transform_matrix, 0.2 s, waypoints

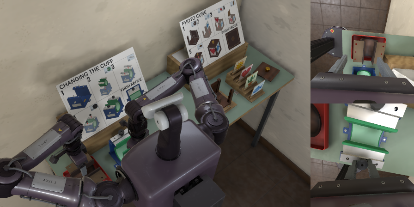R 353 -83 143, 0 0 -100, 34 -94 0, 28. L 377 198 261, 0 0 -100, 100 5 0, 80. Base. Camera -400 411 1572, 50 -39 -77, -59 -80 2
right matrix: 0.940 0.342 0.001 0.353 0.342 -0.940 -0.002 -0.083 0.001 0.003 -1.000 0.143; gripper: 0.028
left matrix: -0.047 0.999 -0.001 0.377 0.999 0.047 -0.001 0.198 -0.001 -0.001 -1.000 0.261; gripper: 0.080
base: 0.000 0.000 0.000

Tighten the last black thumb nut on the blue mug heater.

right matrix: 0.939 0.343 0.001 0.353 0.343 -0.939 -0.003 -0.084 -0.001 0.003 -1.000 0.143; gripper: 0.043
left matrix: -0.047 0.999 -0.001 0.377 0.999 0.047 0.000 0.198 0.000 -0.001 -1.000 0.261
